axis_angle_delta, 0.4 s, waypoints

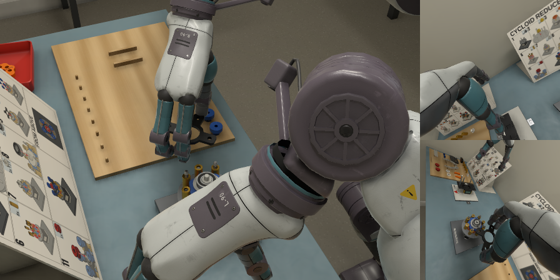R 627 -34 956, 0 0 -100, 69 72 0, 77, tips 22 9 153, 34 108 155, 8 106 154. L 734 276 1047, 0 0 -100, -100 0 0, 119, tips 22 14 152, 30 -130 154, 6 -130 154. Camera 824 529 1538, -27 -65 -72, -93 37 1

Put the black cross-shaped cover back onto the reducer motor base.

right position: -0.1 6.9 -1.9; rotation: 0.78 -0.60 0.18 0.5; gripper: 6.2; thumb: 0.1 1.4 0.0; index: -0.1 -0.7 0.0; middle: 0.1 -0.8 -0.1
left position: 0.0 0.0 0.0; rotation: -0.72 -0.61 -0.33 0.1
